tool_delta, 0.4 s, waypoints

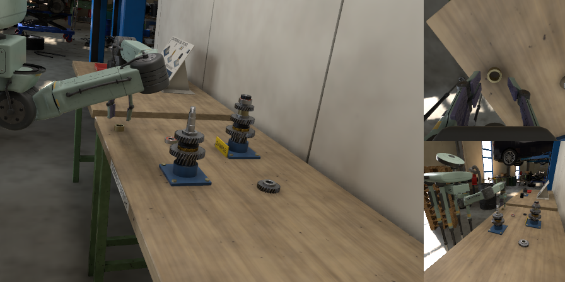R -277 434 1528, 0 100 0, 98 0 -17, 54. Base. Camera 496, 4 30 95, 99 -14 0

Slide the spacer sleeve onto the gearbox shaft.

R500500540500500500489 B500500500
